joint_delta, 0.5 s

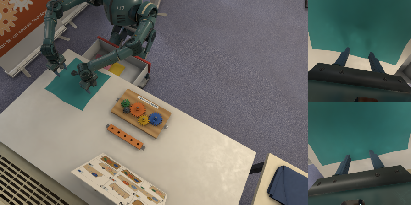R joints 96 11 -103 51 -78 85 -52, 602 -96 833, 0 1 -100, 100 2 0, 56. L joints 103 19 -115 60 -68 78 -52, 592 150 834, 0 -1 -100, -100 -3 0, 57. Torso joints 259. Base. Camera 947 763 1955, -39 -18 -90, -53 85 6

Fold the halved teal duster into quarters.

R483497495494493484497500 L482500496497492483499500 B500500500
